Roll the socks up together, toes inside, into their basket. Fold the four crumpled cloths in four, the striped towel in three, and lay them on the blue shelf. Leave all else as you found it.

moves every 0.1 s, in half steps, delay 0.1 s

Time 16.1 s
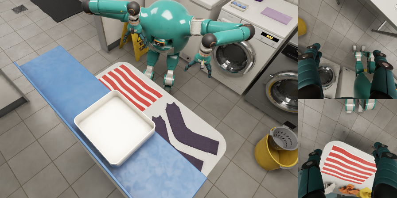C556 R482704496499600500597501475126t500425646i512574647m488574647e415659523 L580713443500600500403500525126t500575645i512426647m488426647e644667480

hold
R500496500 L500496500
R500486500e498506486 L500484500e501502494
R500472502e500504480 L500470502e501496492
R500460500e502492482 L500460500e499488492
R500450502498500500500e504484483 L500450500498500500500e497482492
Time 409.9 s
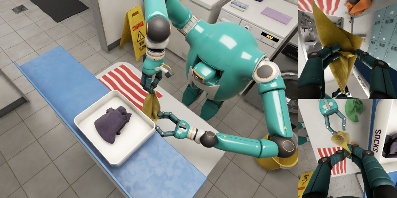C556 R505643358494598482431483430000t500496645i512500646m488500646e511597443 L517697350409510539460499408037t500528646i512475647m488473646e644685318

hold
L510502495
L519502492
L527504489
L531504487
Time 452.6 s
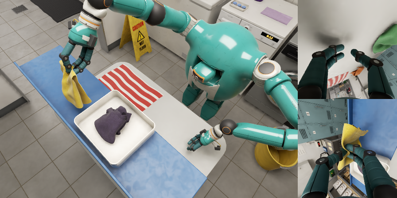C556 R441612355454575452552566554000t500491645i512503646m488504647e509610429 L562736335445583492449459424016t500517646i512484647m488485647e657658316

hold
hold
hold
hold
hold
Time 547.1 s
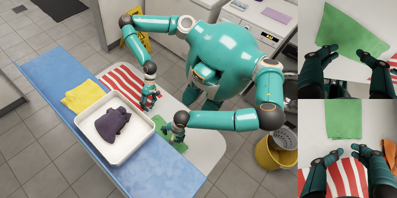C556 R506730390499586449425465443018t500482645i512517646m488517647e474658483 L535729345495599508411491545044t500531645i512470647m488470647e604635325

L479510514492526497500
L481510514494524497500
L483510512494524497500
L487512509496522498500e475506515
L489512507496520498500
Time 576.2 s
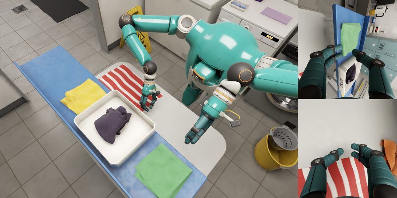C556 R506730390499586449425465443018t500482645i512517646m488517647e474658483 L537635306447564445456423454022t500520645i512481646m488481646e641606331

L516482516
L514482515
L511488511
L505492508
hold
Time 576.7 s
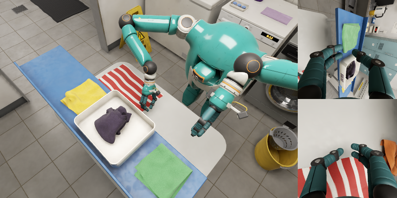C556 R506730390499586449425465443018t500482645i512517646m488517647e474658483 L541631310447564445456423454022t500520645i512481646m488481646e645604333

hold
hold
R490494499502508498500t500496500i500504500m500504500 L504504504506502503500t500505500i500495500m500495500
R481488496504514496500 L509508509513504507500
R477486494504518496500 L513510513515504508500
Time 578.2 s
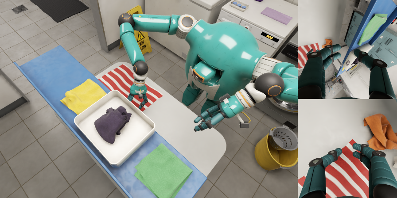C556 R487723387489591461403482485026t500478645i512521646m488521647e474655480 L547643320427565480465439429032t500525645i512476646m488476646e662616329

R460496488507536491500 L508542517530508517500
R460498488505536491500 L506546517530510517500
R463500490505534491500 L504550516532510517500
R463504490507532491500e501496476 L504552516532510519500
R465508490507530491500 L502554518532510519500
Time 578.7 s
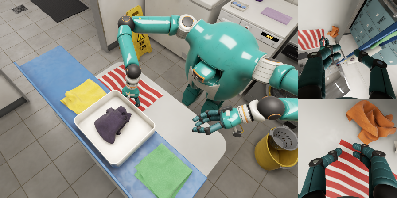C556 R478723385486594470402489514026t500478645i512521646m488521647e474655474 L549654325418557501467454417032t500525645i512476646m488476646e671625328

R467510490505530491500 L502558518532510517500
R467512492505530491500 L500560516530508517500
R467512492505528493500 L498558516528508517500
R471514491505528493500 L498558516528508517500
R475516491505526493500 L496556515526508515500
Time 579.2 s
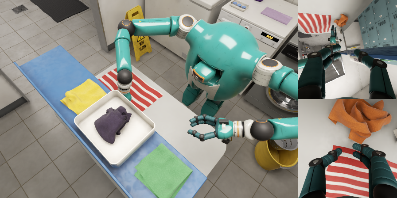C556 R468726382486597480410496542026t500478645i512521646m488521647e474656468 L549670331410538523466476409032t500525645i512476646m488476646e674634326

R477516492505524493500 L495554511524506514500
R477516492503522494500 L495552511522506514500e494552485
R479516494504520496500 L497550510522506514500
R481516496504518496500 L495546511519506512500
R483514494504516496500 L495544509517504510500
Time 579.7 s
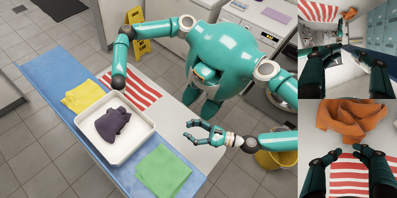C556 R462730380488598487420499561026t500478645i512521646m488521647e475659461 L548684334409521535463491408032t500525645i512476646m488476646e672649321

R483514494504516496500 L495544507517504510500
R487514495502516496500 L495540507515504508500
R492510497502510498500 L496524504511502505500
hold
hold
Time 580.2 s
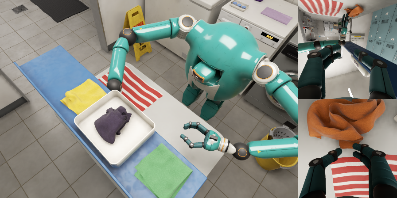C556 R458734379491599490428500570026t500478645i512521646m488521647e476662457 L546693336408510539461500408032t500525645i512476646m488476646e670662319

hold
R498510498502500498500
R496522496506500495500
R495528494507500493500
R495526494507500493500
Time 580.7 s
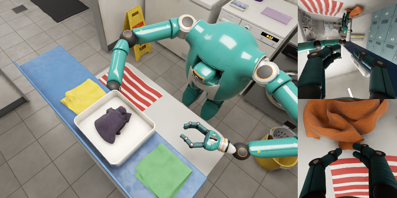C556 R458737379493599493428500570026t500478645i512521646m488521647e477663455 L547693336408510539461500408032t500525645i512476646m488476646e670662319

R495526494505500493500
R498524496506500495500
R498514498504500498500
hold
R500500500
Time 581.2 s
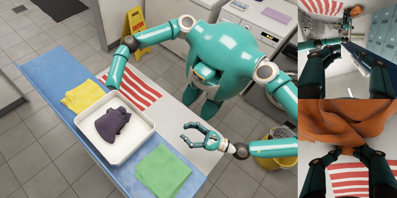C556 R457742378497600497428500570026t500478645i512521646m488521647e479667449 L547693336408510539461500408032t500525645i512476646m488476646e670662319

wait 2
R500502500
R500504500
R500506500
R500506500
hold
R500506500 L500502500
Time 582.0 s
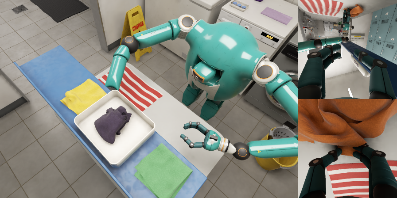C556 R457742378497600497428500570026t500478645i512521646m488521646e479667449 L547693336408510539461500408032t500525645i512476646m488476646e670662319

hold
Rt500500501
Ri500501501
hold
Rt500502501i500500501m500499501
Rt500505500i500495500m500496500
R500504500t500506500
Rt500507499i500494500m500495500
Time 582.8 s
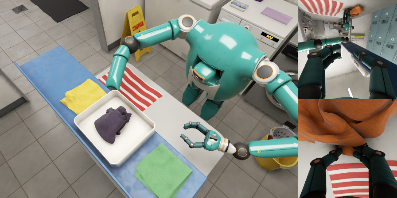C556 R457742378497600497428500570023t500480646i512520647m488520647e479668449 L547693336408510539461500408032t500525645i512476646m488476646e670662319

Rt500506500i500495500m500495500
Rt500505500i500495500
Rt500505500i500495500m500495500
Rt500506500i500495500m500495500
Rt500506500i500495500
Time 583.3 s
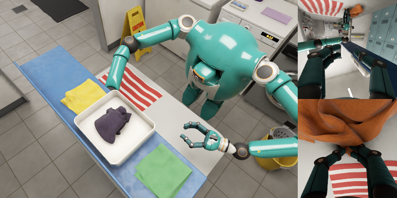C556 R457742378497600497428500570009t500488646i512513647m488514646e479668449 L547693336408510539461500408032t500525645i512476646m488476646e670662319

Rt500506500i500495500m500495500
Rt500506499i500495500m500495500
Rt500507499i500495500m500495500
Rt500502499i500494500m500495500
Ri500498500m500494500
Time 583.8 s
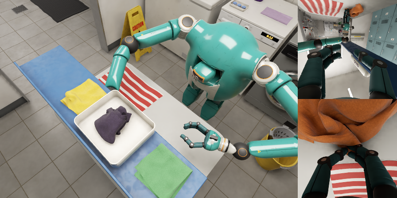C556 R457742378497600497428500570000t500493647i512508648m488508647e479667449 L547693336408510539461500408032t500525645i512476646m488476646e670662319

Ri500499499m500493499
R500506502t500505498i500496499m500497499
Rt500518491i500487494m500489494
Rt500529483i500478489m500481489
R500504502t500534477i500474485m500475485
Rm500477486
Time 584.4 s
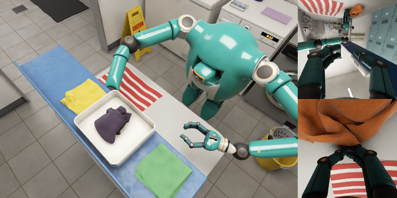C556 R457742378497600497428500570000t500493646i512506647m488504646e479667449 L547693336408510539461500408032t500525645i512476646m488476646e670662319

Rm500480488
R500506500
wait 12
R502494502
R504482502
R504472502
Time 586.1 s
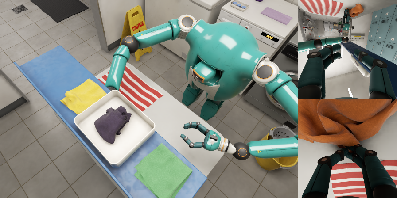C556 R457742378497600497428500570000t500494646i512506647m488501645e479667449 L547693336408510539461500408032t500525645i512476646m488476646e670662319

R506468501t500531479
R508464503
R510460503
R510458501500498500500
R512454503
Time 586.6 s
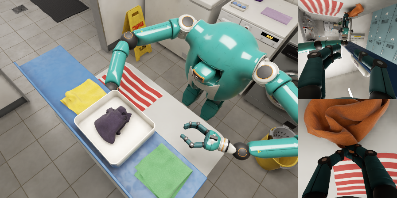C556 R459733378497600497428500570000t500494646i512506647m488501645e478662451 L547693336408510539461500408032t500525645i512476646m488476646e670662319

R514450502
R514450500500500500500
R514448500
R516450500
R518452500
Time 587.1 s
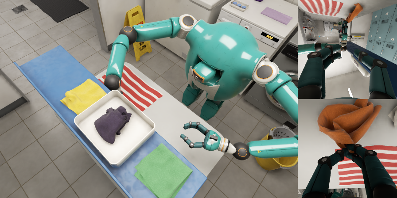C556 R462721379497600497428500569000t500494646i512506647m488501645e477656454 L547693336408510539461500408032t500525645i512476646m488476646e670662319

R516454500
R516456498
R516462498
R514466498
R512468499
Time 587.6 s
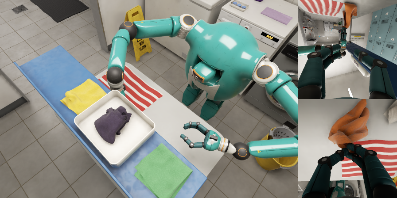C556 R467707378497600497428500570000t500494646i512506647m488501645e478650454 L547693336408510539461500408032t500525645i512476646m488476646e670662319

R512472499
R510476499
R506486499
hold
hold
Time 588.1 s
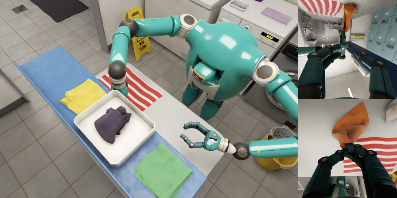C556 R470700378497600497428500570000t500494646i512506647m488501645e478646454 L547693336408510539461500408032t500525645i512476646m488476646e670662319

hold
R512492501
R524484501
R528478501
R528478501
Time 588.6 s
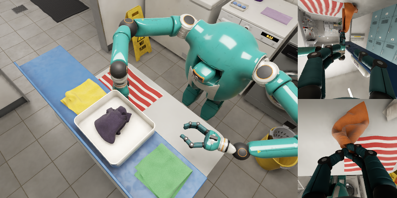C556 R472699378497600497428500569000t500494646i512506647m488501645e478646454 L547693336408510539461500408032t500525645i512476646m488476646e670662319

R530476499
R532476498
R534472498
R536468498
R536464496
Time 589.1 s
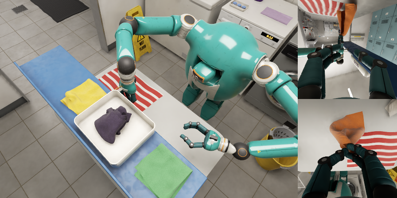C556 R481692378497600497428500570000t500494646i512506647m488501645e479642453 L547693336408510539461500408032t500525645i512476646m488476646e670662319

R535460492
R533458488
R531454487
R530450485
R530448483
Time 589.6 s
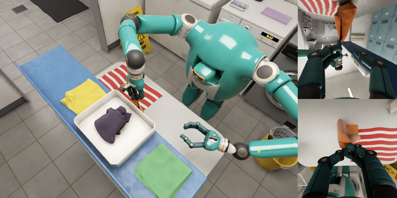C556 R490681375497600497428500570000t500494646i512506647m488501645e482637450 L547693336408510539461500408032t500525645i512476646m488476646e670662319

R528446483
R526446483e522468479
R524444483e526460479
R524446483e530452483
R522448483e530456483
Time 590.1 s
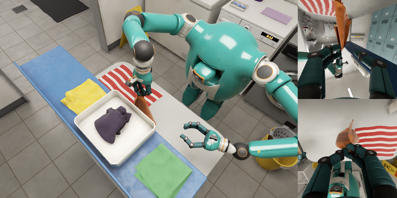C556 R497666371497600497428500570000t500494646i512506647m488501645e487628443 L547693336408510539461500408032t500525645i512476646m488476646e670662319

R520450484e530460483
R518456484e530464483
R516458484e530468483
R514458484
R512464485e529476485
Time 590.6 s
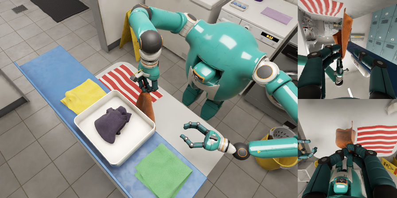C556 R502653366497600497428500570000t500494646i512506647m488501645e496618438 L547693336408510539461500408032t500525645i512476646m488476646e670662320

R510468485e529474489
R511468487e529476487
R509468489
R509472489
R503486492
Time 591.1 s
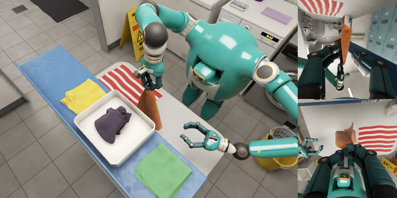C556 R505644362497600497428500570000t500494646i512506647m488501645e503611434 L547693336408510539461500408032t500525645i512476646m488476646e670662320

hold
hold
hold
hold
hold
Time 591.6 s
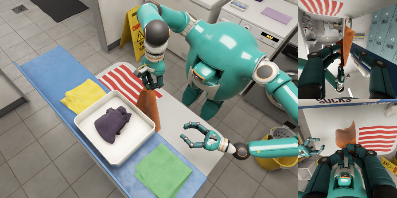C556 R506642361497600497428500570000t500494646i512506647m488501645e505611432 L547693336408510539461500408032t500525645i512476646m488476646e670662319

hold
hold
hold
hold
hold
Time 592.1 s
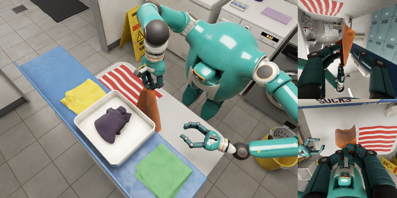C556 R506642361497600497428500570000t500494646i512506647m488501645e505611432 L547693336408510539461500408032t500525645i512476646m488476646e670662320

hold
hold
hold
hold
hold
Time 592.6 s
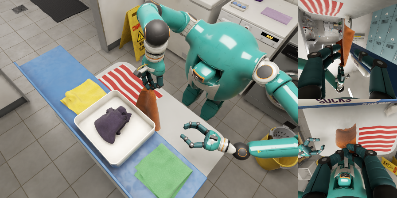C556 R506642361497600497428500570000t500494646i512506647m488501645e505611432 L547693336408510539461500408032t500525645i512476646m488476646e670662320

hold
hold
hold
hold
hold
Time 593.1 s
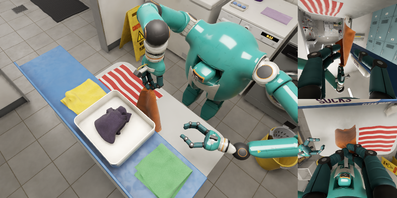C556 R506642361497600497428500570000t500494646i512506647m488501645e505611432 L547693336408510539461500408032t500525645i512476646m488476646e670662320

hold
hold
hold
hold
hold
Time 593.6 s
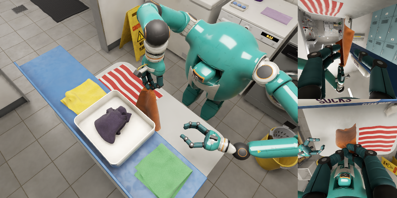C556 R506642361497600497428500570000t500494646i512506647m488501645e505611432 L547693336408510539461500408032t500525645i512476646m488476646e670662320

hold
hold
hold
hold
hold
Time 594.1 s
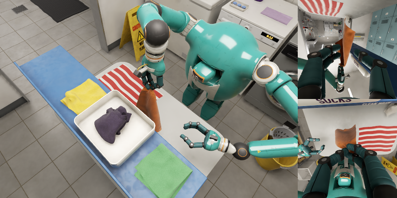C556 R506642361497600497428500570000t500494646i512506647m488501645e505611432 L547693336408510539461500408032t500525645i512476646m488476646e670662320

hold
hold
hold
hold
hold
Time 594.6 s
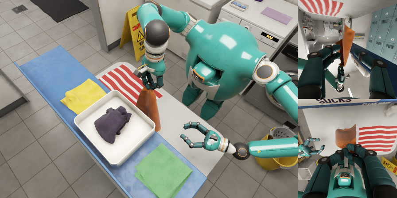C556 R506642361497600497428500570000t500494646i512506647m488501645e505611432 L547693336408510539461500408032t500525645i512476646m488476646e670662320

hold
hold
hold
hold
hold
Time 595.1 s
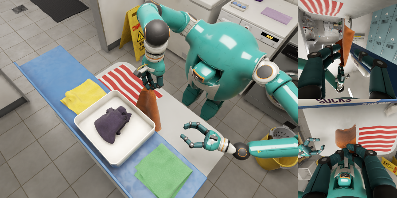C556 R506642361497600497428500570000t500494646i512506647m488501645e505611432 L547693336408510539461500408032t500525645i512476646m488476646e670662320

hold
hold
hold
hold
hold
hold
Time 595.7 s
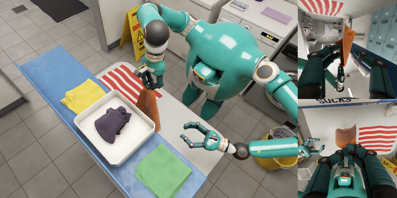C556 R506642361497600497428500570000t500494646i512506647m488501645e505611432 L547693336408510539461500408032t500525645i512476646m488476646e670662320

hold
hold
hold
R500500500500510500500 L500500502
R500500500500518500500 L498500504
R500498500498522500500 L498500504
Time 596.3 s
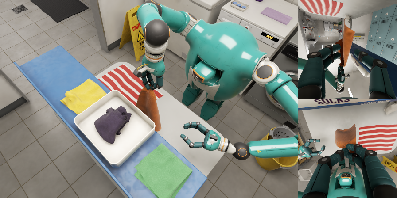C556 R506642361497600497432500573000t500494646i512506647m488501645e505611432 L547693336408510539461500408032t500525645i512476646m488476646e670662320

R500498500498524498500 L498500504
R500500500500526498500 L498500504
R500502498500526500500 L498500504
R500500498500526500500 L500500504
R500500500500528498500 L501502506
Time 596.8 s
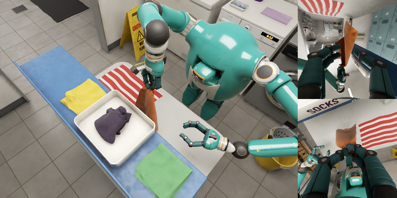C556 R506642361497600497450501587000t500494646i512506647m488501645e505610432 L546693337408510539461500408032t500525645i512476646m488476646e670663319

R500500500498530498500 L498502504
R500500500498530500500 L498500504
R500500500500532500500 L498500504
R500500500500534498500 L499500506
R498500498500536498500 L499500506
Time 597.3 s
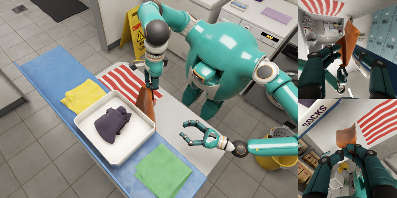C556 R506642361497600497477502597000t500494646i512506647m488501645e506610433 L546694338408510539461500408032t500525645i512476646m488476646e670663319

R498500498498536498500 L499500506
R500500500498538498500 L499500508
R500498500500540498500 L499500508
R500498500500542498500 L499502506
R500500500500542500500 L499502506
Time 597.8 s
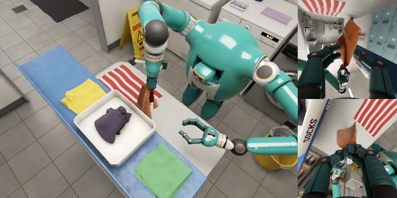C556 R505642361497600497513504599000t500494646i512506647m488501645e506609433 L546693340409510539461500408032t500525645i512476646m488476646e670664319

R500500500498544500500 L497502506
R500500498498544498500 L497502508
R498500498498546498500 L499500508
R498500498500548498500 L499500508
R500500500500548498500 L499500506
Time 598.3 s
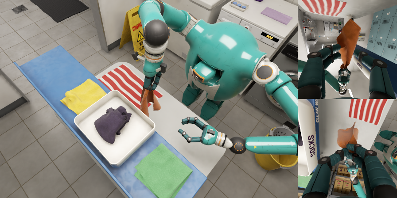C556 R505642361496600496553505585000t500494646i512506647m488501645e507608433 L545694342408510539461500408032t500525645i512476646m488476646e669665319

R500500500498544498500 L499502506
R500500500498528498500 L498500504
Re502494502
hold
hold
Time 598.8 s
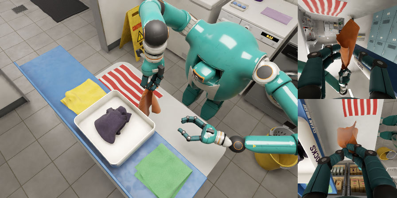C556 R505642361497600496573505568000t500494646i512506647m488501645e508607433 L545694343408510539461500408032t500525645i512476646m488476646e669665319

L500504500500502500500
L500500500
R500498500500508500500 L500500502
R500498500500526500500 L501500506
R500500500500542500500 L499500508
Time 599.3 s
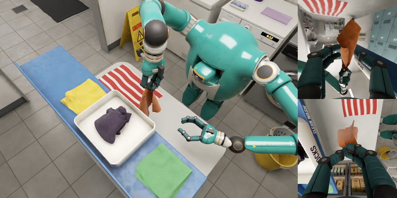C556 R505642361497600496574505567000t500494646i512506647m488501645e508607433 L545694343409510540460500408032t500525645i512476646m488476646e669665319

R500500498498546498500 L497500508
R500500498498546498500 L497502506
R498500500500546498500 L499502506
R500500500500546498500 L499500508
R500500500498546498500 L499500508
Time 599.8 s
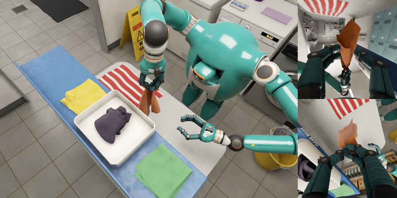C556 R505642360497600497596504528000t500494646i512506647m488501645e509606433 L544694346409510540460500408032t500525645i512476646m488476646e669666319

R500500500498544498500 L499500508
R498500500498542498500 L499500506
R500500498500540498500 L499500506
R500500498500538498500 L499502506
R500500498500536498500 L499502506
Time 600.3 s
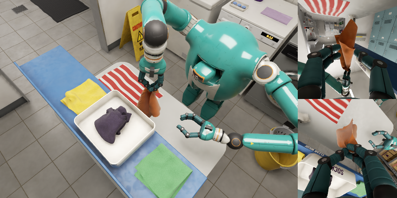C556 R505642360497600497599503488000t500495645i512506647m488501645e510605434 L544694348409510540460500408032t500525645i512476646m488476646e668667319

R498500500498536500500 L499502506
R500500500498534500500 L499500506
R500498500500532498500e508494501 L499500506
R500498500500530498500 L499500506
R500500500500530500500 L498500504
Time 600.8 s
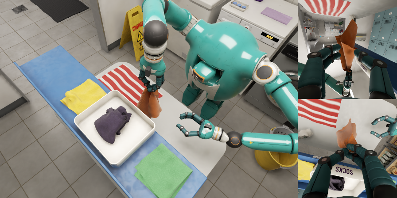C556 R505642360497600497590501457000t500495645i512506647m488501645e511603434 L544695349409510540460500408032t500525645i512476646m488476646e668668319

R500498500498528500500 L498498502
R500500500498526498500 L498502504
R498500500500526498500 L498502504
R500500498500524498500 L498500504
R500500498500524500500 L500500504
